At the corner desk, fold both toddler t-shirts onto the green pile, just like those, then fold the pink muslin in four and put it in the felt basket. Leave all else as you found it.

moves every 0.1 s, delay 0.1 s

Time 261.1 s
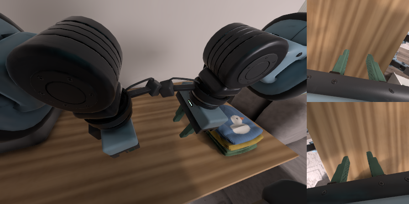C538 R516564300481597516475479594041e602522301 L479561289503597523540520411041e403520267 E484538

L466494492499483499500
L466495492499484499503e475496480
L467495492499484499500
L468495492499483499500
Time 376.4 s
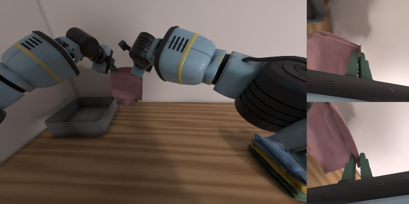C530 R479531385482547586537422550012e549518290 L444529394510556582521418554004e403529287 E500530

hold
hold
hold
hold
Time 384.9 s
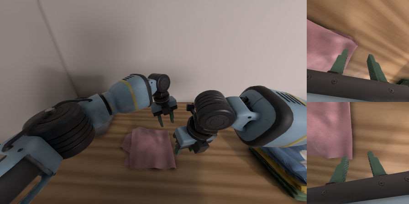C530 R524586312490597521595504530045e605539282 L513585348523597499593478529045e447541294 E500530

R496481515506484496500 L476481507501483503500
R496483515506484496500 L477483507501483504500
R497486516506484497500 L477485506501484504500e488487500
R497488517506485497500 L478488506501484504500e487486498
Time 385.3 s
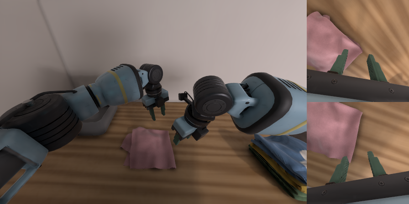C530 R522578318489596526585495552045e602536283 L502577351517598505584483552045e440536294 E500530

R496491518506485497500 L478492506501483504500
R496494518505484496500 L479495505501483503500
R497498519505484496500e495496502 L480498504502484500500
R496500521504484496500 L481499504503484496500
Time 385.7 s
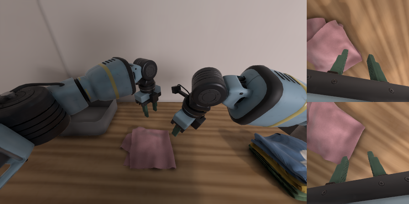C530 R521575326487594531570486570045e600534284 L493573353510599510569486571045e434532294 E500530

R495500522504484496500 L481500503503483494500
R495501522503484496500 L482501503502483494500
R495500523503484495500 L483500503503483495500
R495500523504484495500 L485500503503484495500
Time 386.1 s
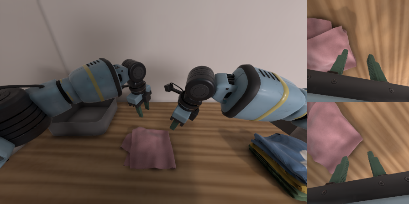C530 R519575336485594532550479584045e597534286 L485573355514597518547478586045e423533293 E500530

R494500523504484496500 L485500502503484494500
R493500524504484496500 L486500502503483494500
R493500525504484496500 L487500502503483495500e482498495
R493500526503484496500 L488500503503484495500
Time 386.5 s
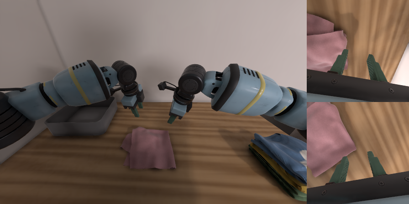C530 R516575346484593534527471592045e591535289 L479573356516595526522471593045e413534292 E500530

R492500526503484495500 L489500503503484494500
R492500523504485496500 L490501503503485495500
R495500513503491498500 L494500502502491497500
L499500500
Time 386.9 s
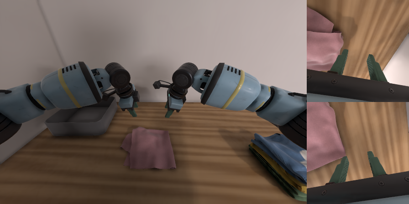C530 R513575356482592534504466594045e584536291 L474573357516593534498466594045e407534290 E500530

hold
hold
R497500494500494498500e501495499 L491499495499501500500
R494500487499487496500 L482497491498501500500
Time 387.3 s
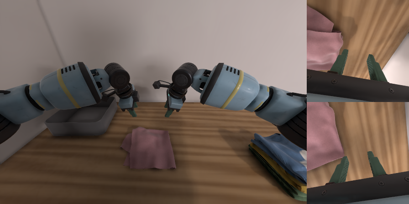C530 R512575356481592534502466594045e583536292 L474573357516593534497466594045e406534290 E500530

R492500482499485495500 L477496489497502500500
R492501482500485495500 L479497488497502499500e480498491
R492502483500485495500 L480498488497502499500e481498491
R492502484499485495500 L480498488498502500500e482499491
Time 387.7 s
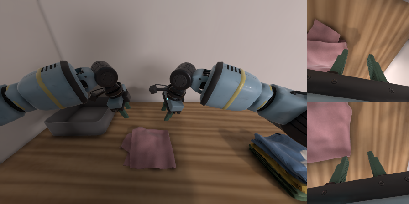C530 R509575349481594529479467592045e584534291 L464572352518594530499469595045e398534286 E500530

R492502484499484495500 L481498488498502500500
R491502484499484495500 L482498488497502500500
R491503483499485495500 L483499488497502499500
R491504484499485495500 L483499488497502499503
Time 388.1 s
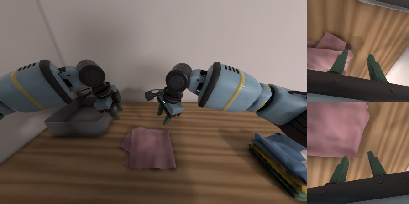C530 R506576342482595524455471584045e582534292 L456571346519595526502473596045e390534282 E500530

R491504484500485495500 L484499487
R490503484500485495500 L486499487498502500500
R490503484499485495500 L487500487497502500500
R490504484499485495500e493497501 L487500486497502500500
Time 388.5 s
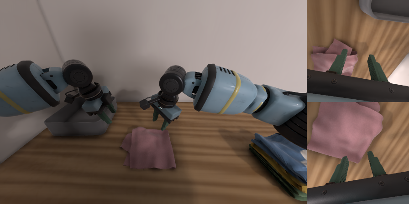C530 R501577334485597519433476570045e579534293 L449570340520595522505476597048e383535277 E500530

R490505484499486496500e493496501 L488500486497502500500
R489505484499486497500 L489500486498502500500
R489507484499486497500 L490501486498502500500
R489507485499487497500 L490501486497502500500
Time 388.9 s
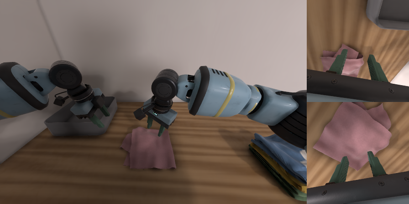C530 R497580328486598515420480556045e577533293 L445571335521596519508479597048e379535274 E500530

R489508485499487497500 L490501485497502500500
R488509484498486497500 L490501485497501500500
R488509484498486497500 L491501485498501501500
R487510485499486497497 L491502485498502501500e490497490
